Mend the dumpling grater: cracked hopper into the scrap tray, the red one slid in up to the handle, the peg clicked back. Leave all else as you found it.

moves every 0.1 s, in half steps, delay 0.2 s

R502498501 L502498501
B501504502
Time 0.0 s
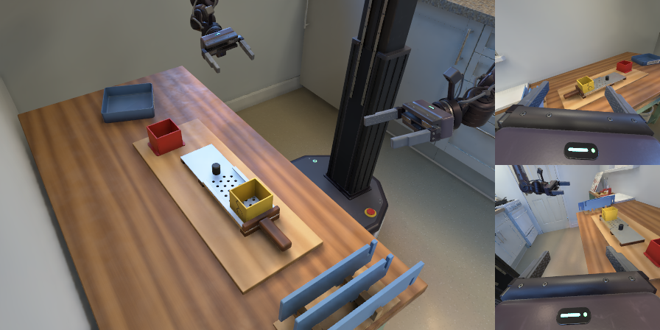C543 R490639515551527418414510450110e487565624 L566620407403514479484526595110e641537420

B505514506
B510527511
R503500492 B515539515
B518548518
B519552520
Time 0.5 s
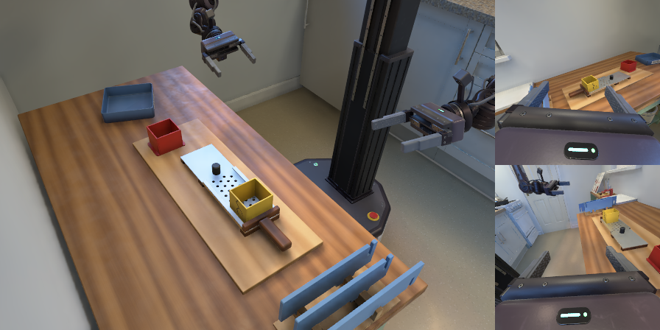C543 R492639503553527420416510447110e486565610 L571620396404514476481526595110e646537410

B518551521
B516546519
B513537515
B510526510
B505513505
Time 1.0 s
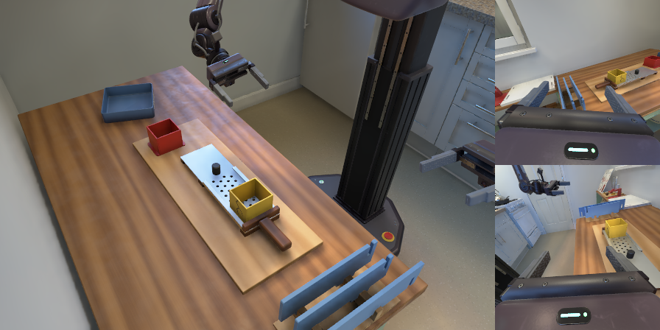C543 R501639469559528424420510441110e487565580 L587621368406514470474525593110e659537391

hold
L497496509
hold
hold
hold
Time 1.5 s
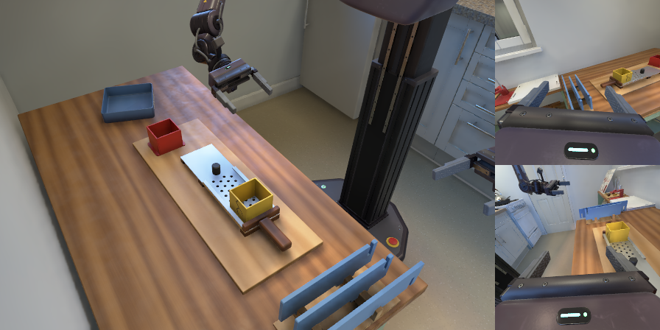C543 R502639464560527424420510440110e487565571 L590620365406514469473526593110e663537385

hold
hold
hold
hold
R499498501500502500460 L497498506500500500460
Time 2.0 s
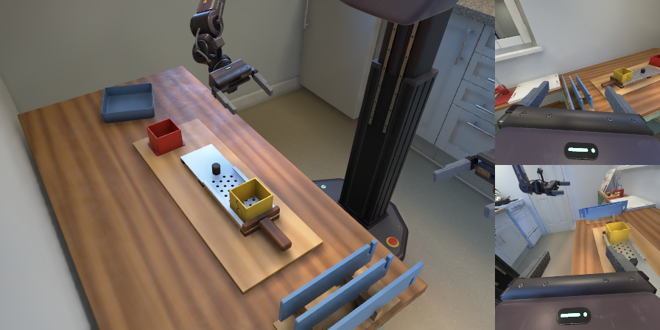C543 R502639463560527425420510440110e487565570 L590620364406514469473526593110e663537385

R491496495506506497460 L475504515500504494460
R484492488511512491460 L451510529501508487460
R477490484517520488460 L431512539502510483500
R473492483519524488460 L418514550504512479500
R470492483521526487460 L413516555503512476460
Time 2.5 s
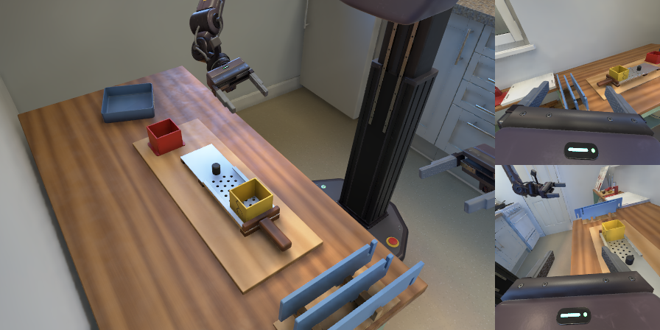C543 R499637460554530422416519449079e488565572 L580622369406522474480527594103e664535386

R468494481521526487460 L413516553502512477460
R470496480521526487460 L414516551502514477474
R472498480521526487464 L415518552503514476500
R471502481521526487500 L415520552503512476500
R471504481521524487500 L417520551502512477500
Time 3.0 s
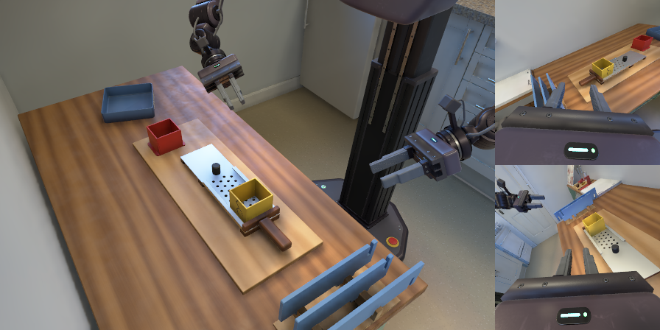C543 R490636454539541417410538477007e488564573 L555627383411543486497527596048e662538384

R471504481521524487500 L417520551504512479500
R471506481521526487500 L417522551505512477500
R473508483521526487500 L417522551503514476500
R473512483521526487500 L420524551502514477500e415560470
R473514483521526487500 L420526551502512477500e400558472
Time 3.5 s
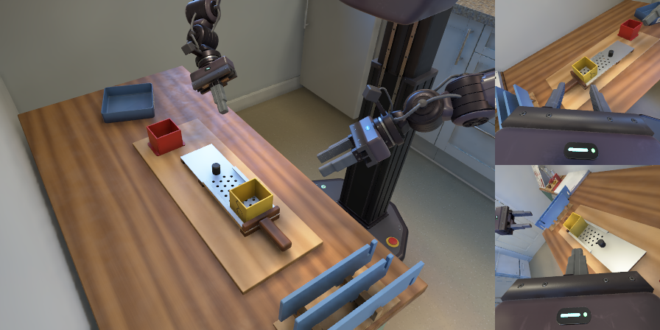C543 R483638449526552419414551504000e487565570 L533633396420559496512523597048e653550378

R473516483521524487500 L420526551502512477500e389554478
R471518484521524487500 L420526551503512476500
R474518484521526487500 L420526551503512476500
R474522484522526485500 L423528551502512477500
R474522484522526485500 L423528551502514477500
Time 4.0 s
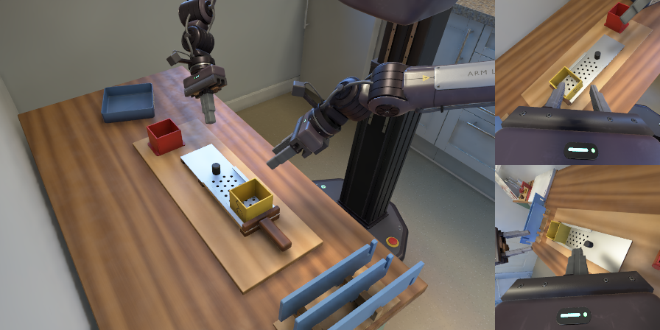C543 R474643444514566426428558538000e484569562 L507641410436577507529515594048e618568372

R473524485522526488500 L423528551504514479500
R474528484522524488500 L423528551504512479500
R475528485521524487500 L424528549502512477500
R480524487518522489500 L428524545504512479500
R487516491512516492500 L447518536502508483500
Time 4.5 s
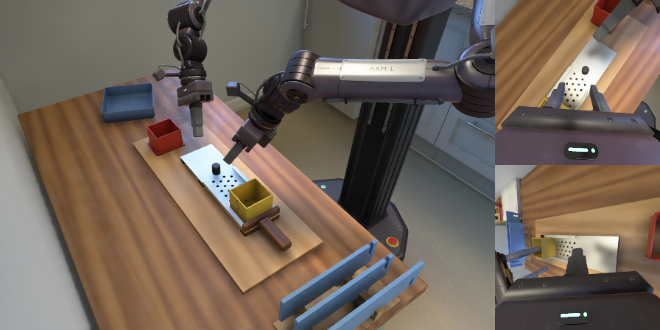C543 R467650439508578438446556563000e482572553 L487649423453587516542506591048e590573379

R496510496508510494500 L467510524501506490500
L488504510
R503498500
L504498498
hold
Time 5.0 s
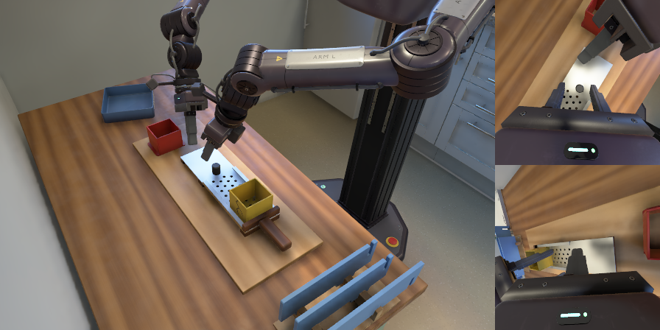C543 R463654438507583444457553573000e481574545 L476653430464591520548500588048e570572391

hold
R507524498 L503526506
R515548495 L507552510
R520556496 L507558510
R514552497501500501500 L507552504500498500484
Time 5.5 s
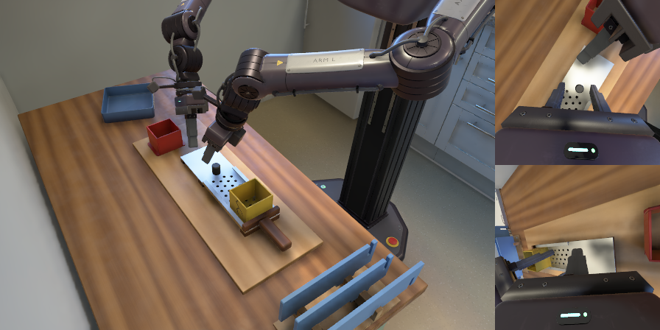C543 R465660437507583444457553573000e482576544 L476659431464591520548500588048e569575392

R510546498 L504542501
R504536501 L504534501
R503528500 L503518500
R503522500
R504518501
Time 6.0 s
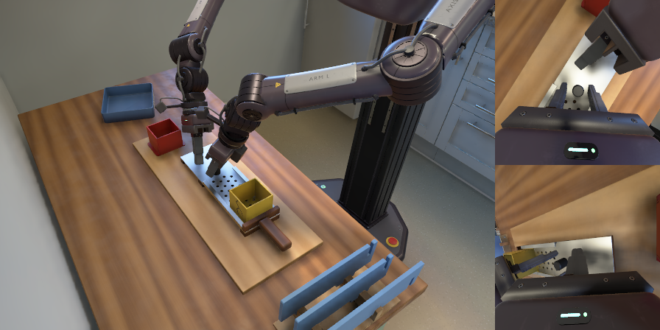C543 R466671437507583444457553573000e484581540 L477670431464591519547500588032e569579396

L501500499500500500468
R503516503
hold
hold
hold
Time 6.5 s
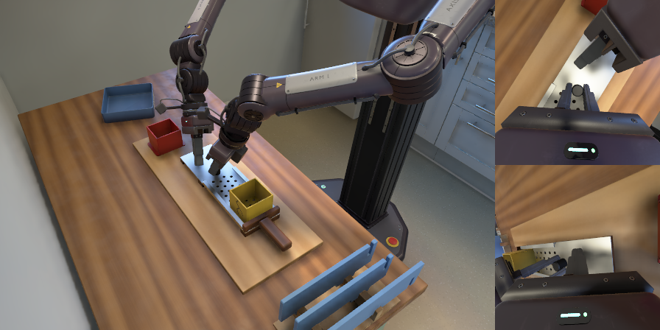C543 R466671437507582444457553573000e484581540 L477670431464591519547500588021e569579396

hold
L500492500
L500482500
L500472500
L501466501
L501466501
L501474496
L501486496
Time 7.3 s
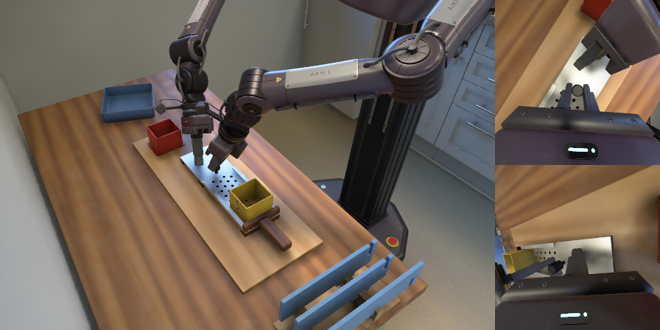C543 R466671437507582444457553573000e484581540 L477664432464591519547500588021e569577394

L501496499
hold
hold
L505474488500498500500
R504512501503500500540 L513448474500496500500
R506490500504500501540 L524434457499494499500
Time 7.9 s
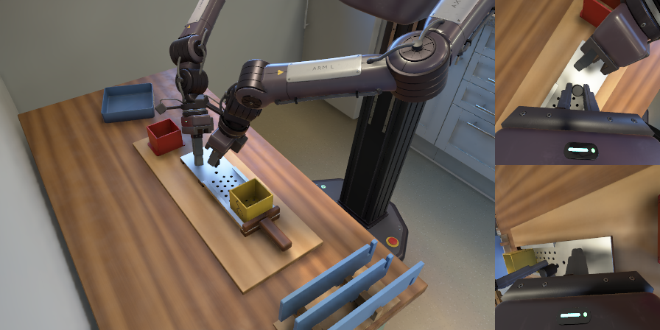C543 R466671437507582444457553573000e484581540 L477661431464591519547500588021e570575392

R513462495504500504540 L536434444500492497500
R530434479509498511540 L547444432501490499500
R547424467515498516540e482472472 L557462424500490500500
R557430457519498521540 L561478420499492499500
R558442450522498520540 L559490416499492499500
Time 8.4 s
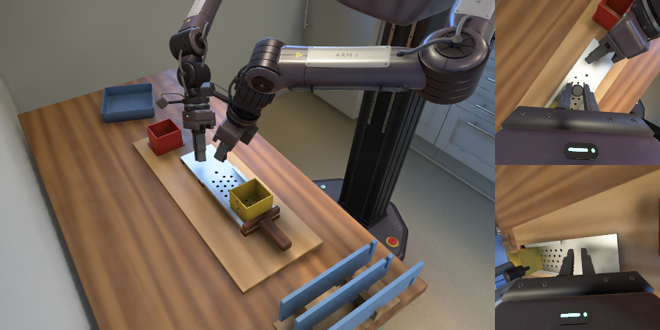C543 R470662434503586448454547575027e481577539 L486645417464592516540500592021e583568380

R559458437520498519540 L557496416500492500500
R558474429520498519534 L558496417501492499500
R558490426520498519500 L559494419500492497500
R557498424518498519500 L559494419499492499500
R554504427518498519500 L558494420500492500500
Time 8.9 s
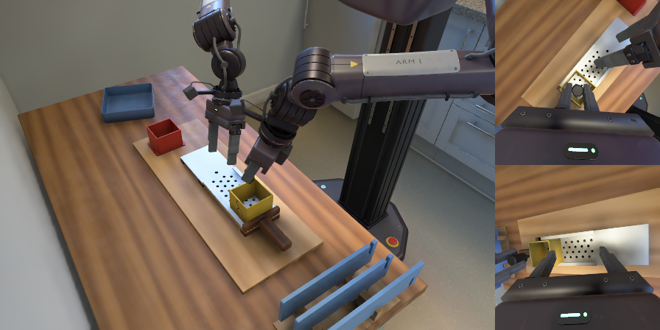C543 R486650417487593466446522581097e483574511 L502643393463592513533500595021e601564372

R551502430518498516500 L558494420499492499500
R541502448513500512500 L557494422499492499500
R527500465507500510500 L553494426499492499500
R512500487 L539494446499494499500
L524496465
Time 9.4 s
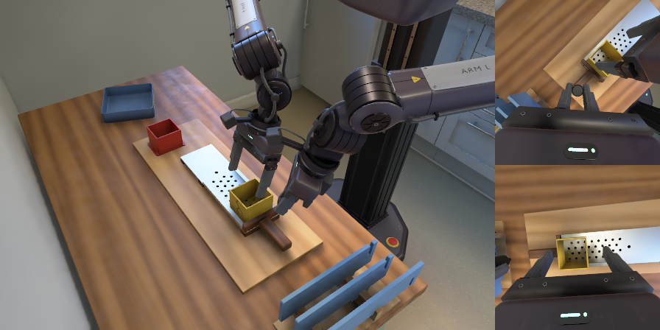C543 R499651399473594480443501582097e499572483 L518641370463593509525500597021e617560369

L511496485500498500500
hold
hold
hold
hold
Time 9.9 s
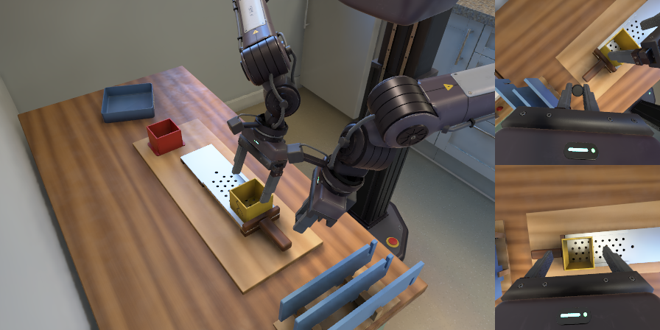C543 R499651398472594480443500582097e500571483 L522641363463593508523500597021e620559369

hold
L500498503
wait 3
R502496504 L502498504
L502496504
L502496504
hold
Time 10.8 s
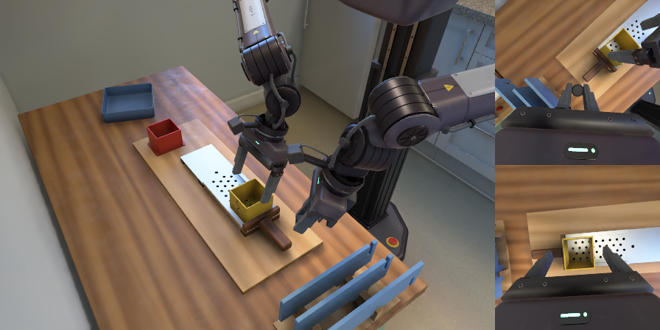C543 R500651397472594480443500582097e500571483 L523641363463593508523500597021e620559369

hold
R500522503500500500484
R502544504
R503552503
R500546503
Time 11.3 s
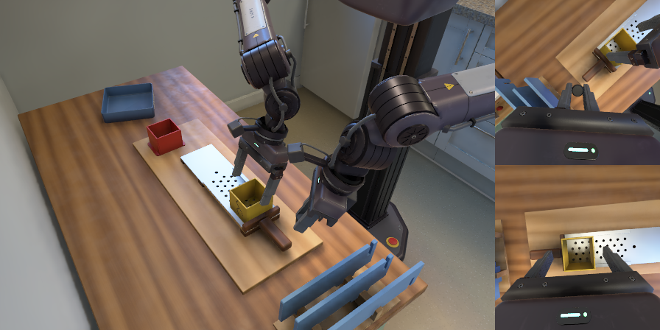C543 R500656398472594481443500582097e501573483 L523641363463593508523500597021e620558369

R495532512
R489518523
R481506532
R473500543
R462500558
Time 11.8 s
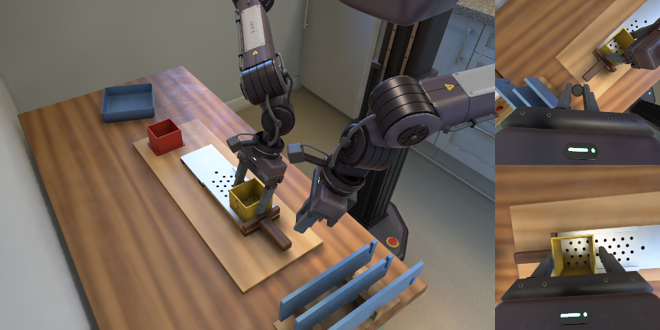C543 R497664401472594480443500582082e500576486 L523641363463593508523500597021e620558369

R456500568
R452498572
R452498572
R452498572
R453498571
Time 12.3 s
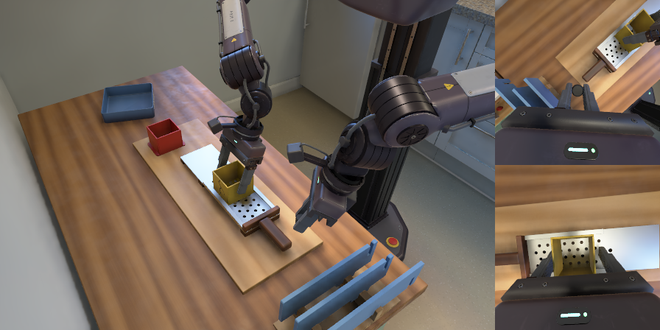C543 R485664419472594480443500582082e487576503 L523641363463593508523500597021e620558369

R453498571
R454498569500500500492
R462500558
R472500542
R485498525
